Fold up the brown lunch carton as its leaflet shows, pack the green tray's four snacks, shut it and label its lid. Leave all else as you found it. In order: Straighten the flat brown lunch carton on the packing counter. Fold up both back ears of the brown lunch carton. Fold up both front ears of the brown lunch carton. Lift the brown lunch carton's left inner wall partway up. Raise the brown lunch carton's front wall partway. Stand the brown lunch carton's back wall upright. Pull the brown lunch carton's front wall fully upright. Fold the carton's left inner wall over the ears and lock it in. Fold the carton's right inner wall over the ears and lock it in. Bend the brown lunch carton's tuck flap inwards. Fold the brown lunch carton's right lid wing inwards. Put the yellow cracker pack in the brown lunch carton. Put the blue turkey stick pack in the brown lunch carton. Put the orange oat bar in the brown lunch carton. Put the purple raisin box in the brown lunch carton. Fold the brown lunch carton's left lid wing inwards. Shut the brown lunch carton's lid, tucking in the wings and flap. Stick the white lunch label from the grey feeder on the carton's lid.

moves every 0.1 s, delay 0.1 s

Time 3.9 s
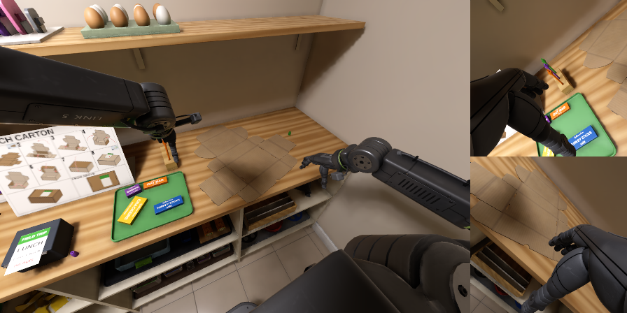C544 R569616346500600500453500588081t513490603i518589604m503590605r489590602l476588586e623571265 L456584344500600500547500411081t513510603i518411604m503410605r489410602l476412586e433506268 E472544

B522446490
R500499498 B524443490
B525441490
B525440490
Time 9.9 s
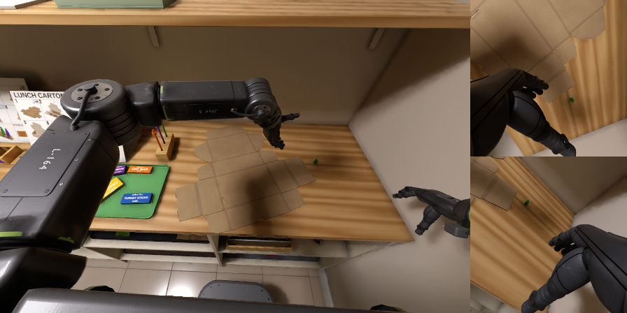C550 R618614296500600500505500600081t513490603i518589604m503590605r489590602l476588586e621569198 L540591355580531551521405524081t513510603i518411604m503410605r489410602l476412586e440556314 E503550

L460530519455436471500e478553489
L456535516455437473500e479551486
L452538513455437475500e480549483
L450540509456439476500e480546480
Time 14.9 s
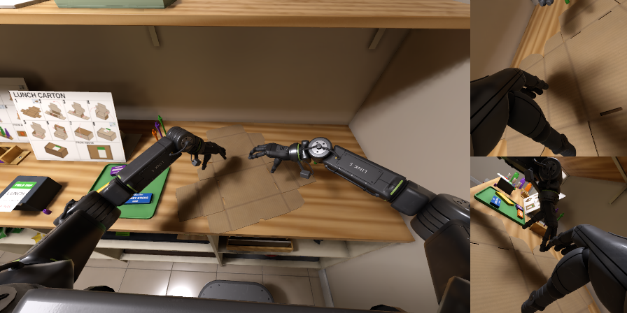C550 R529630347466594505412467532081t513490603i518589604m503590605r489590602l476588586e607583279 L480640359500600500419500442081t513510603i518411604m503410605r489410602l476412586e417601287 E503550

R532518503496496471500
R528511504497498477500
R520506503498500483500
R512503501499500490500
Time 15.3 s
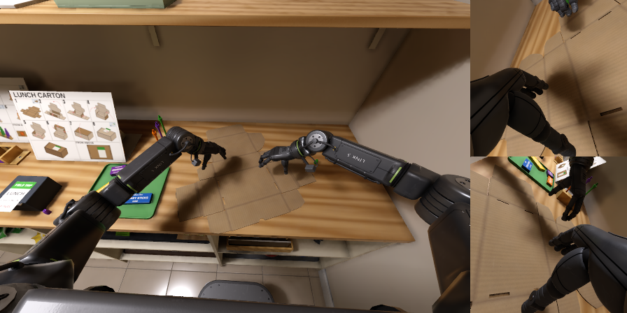C550 R540636348496600500405496530081t513490603i518589604m503590605r489590602l476588586e606576284 L480640359500600500419500442081t513510603i518411604m503410605r489410602l476412586e417601287 E503550

hold
hold
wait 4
R499498498
hold
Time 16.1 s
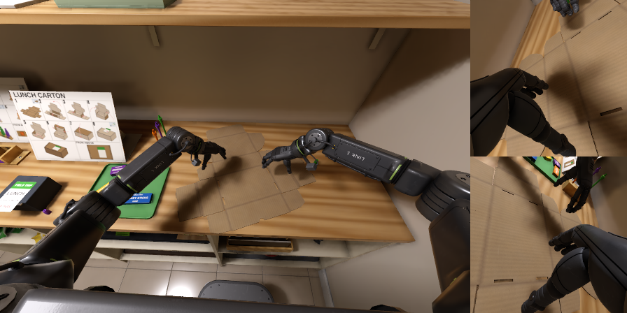C550 R542636348500600500405500530081t513490603i518589604m503590605r489590602l476588586e606575284 L480640359500600500419500442081t513510603i518411604m503410605r489410602l476412586e417601287 E503550

hold
hold
R500515499 L500513499
R500530498 L501526498
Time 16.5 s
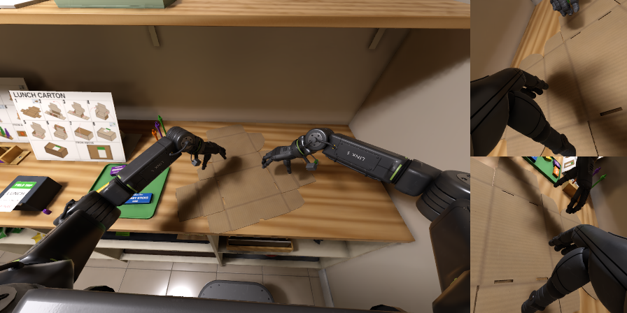C550 R542637348500600500405500530081t513490603i518589604m503590605r489590602l476588586e606576284 L480641359500600500419500442081t513510603i518411604m503410605r489410602l476412586e417601287 E503550

R500542498 L501535498
R500542498 L501533498
R500534498 L500526498
R500523498 L500517498
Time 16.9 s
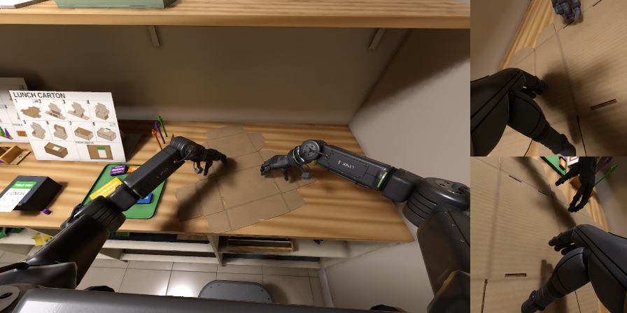C550 R542652348500600500405500530081t513490603i518589604m503590605r489590602l476588586e602583284 L481653359500600500419500442081t513510603i518411604m503410605r489410602l476412586e420605285 E503550

R500515499 L500510499
R500511499 L499508499
hold
R500506499 L500506499
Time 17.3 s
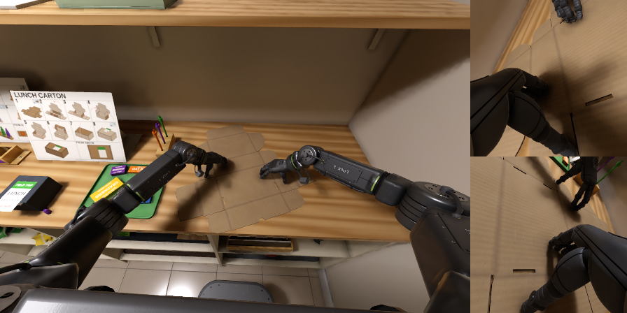C550 R542655349499600501405499530081t513490603i518589604m503590604r489590602l476588586e601585285 L481655360501600501419501442081t513510603i518411604m503410605r489410602l476412586e421606286 E503550

hold
hold
hold
R500505497499501498500m500500502 L500505500498502501500
R500505495498503498500 L501505501498503501500m501500502
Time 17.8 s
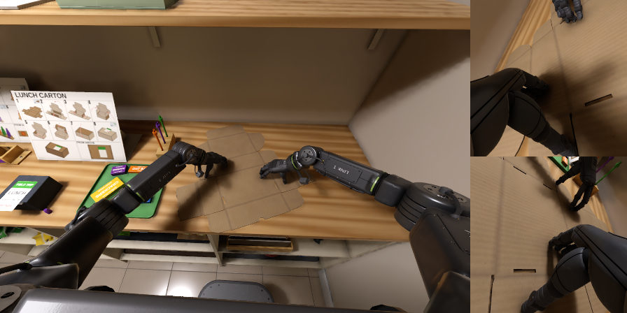C550 R542655349498600501405498530081t513489603i518589604m503590604r489590602l476588586e601585285 L481655360501600502419502442081t513511603i518411604m503410604r489410602l476412586e421606286 E503550

R500505492498505498500 L502505503498505501500
R501505490498506498500 L503505503499506502500
R501506488498507498500 L504505503499507502500
R500505487498507498500t501500500m503497502 L505506504498508502500m501495501
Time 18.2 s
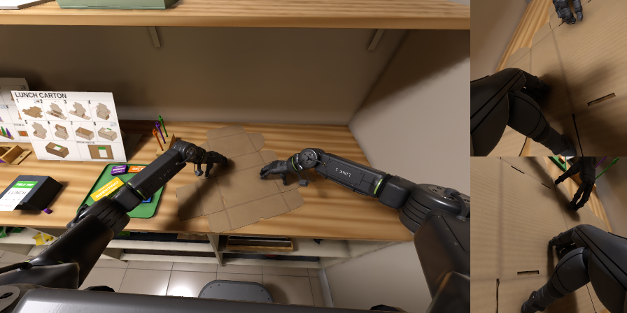C550 R542655347499600501407498536081t512489603i518589604m501593605r489590602l476588586e604584283 L482655361502600502416503446081t513511603i518411604m503415606r489410602l476412586e422605287 E503550

R500505485498508498500m504495502 L506506504498509502500
R500505484498508498500m504493502 L507506504498510502500m501492500
R500505483498508499500m505490502e508494495 L507506504498510502500m501491500
R500505484499508499500m505488502 L508506503498510502500m500489499
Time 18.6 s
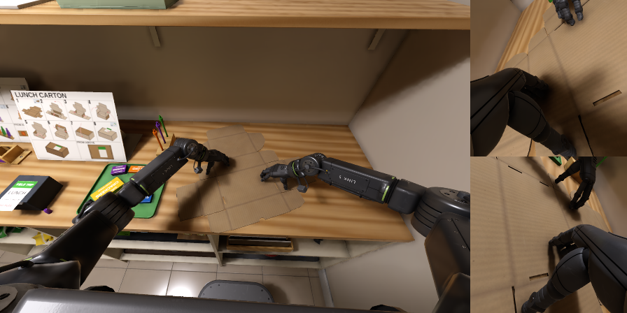C550 R542655342499600501411499546081t512489603i518589604m501597604r489590602l476588586e608583280 L484655363502600502411503455081t513511603i518411604m504416606r489410602l476412586e426604290 E503550

R501505485498508499500m505487502 L508506504498510502500m500488499
R500504486498508499500m504487502 L509506505498509502500m500488499
R500504488498507499500t502501500m503487502e504508490 L509505505498508503500m501490499
R500504490498507499500m502487502e502517486 L508505505499507502500
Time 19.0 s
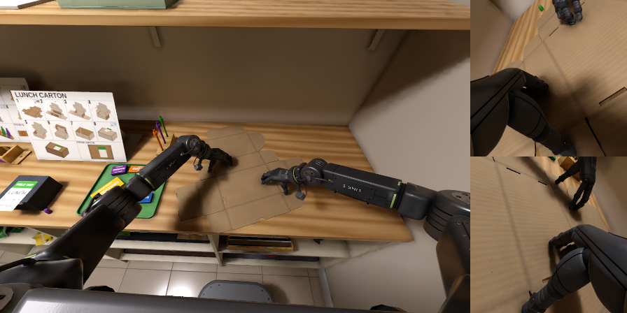C550 R542655338499600501416498555081t512489603i518589604m505593604r489590602l476588586e610582278 L486655365502600501406503466081t513512603i518411604m503408605r489410602l476412586e430602294 E503550

R500505492498506499500t503501500m501487502e499524483 L507505504499507502500
R501505493498505498500m500487503e497525482 L505504503499505502500t499498501m500498501
Re497519487 L504504502499504502500m500500501
R502504496m500487503 L502503501t499496501m499501501
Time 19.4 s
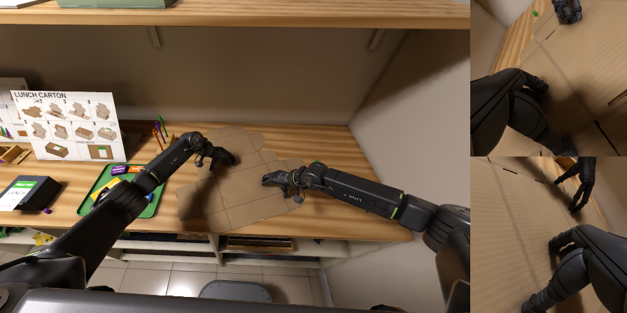C550 R541655336499600501420498560081t513490603i518589604m505591604r489590602l476588586e610590271 L488655366502600501404502472081t513512603i518411604m504405605r489410602l476412586e434600296 E503550

R502500497t501501500 L501500500t499497501m499502501
R502495498t500500501m500487502 L501494500499500502500t499497501m499502501
R502486498t499499500e501501497 L501485500m499503501
R501477498t498499500e502502495 L500475499t500499500m499503500
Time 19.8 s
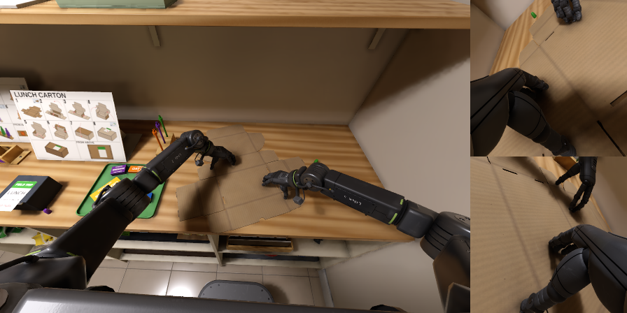C550 R541654335499600500421499561081t514490603i518589604m505582607r489590602l476588586e610590270 L488654366501600500404501473081t512510604i518411604m503407606r489410602l476412586e433599296 E503550

R500469498m499505499e502502494 L499468498t500501500m500503500
R499468497m499510499e501502495 L499468497
R499477498m499510498e500502497 L499477498
Rm500506499
